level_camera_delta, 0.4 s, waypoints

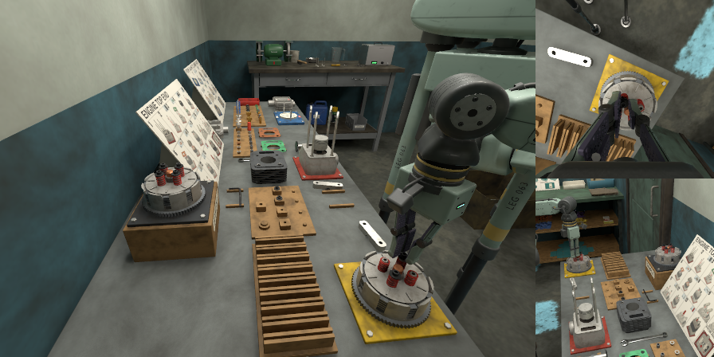R 243 326 315, 0 100 0, 48 -1 -88, 12. Base. Camera 431, 0 51 86, 100 -1 0

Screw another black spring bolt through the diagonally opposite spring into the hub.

R502498502501395501500 B500500500
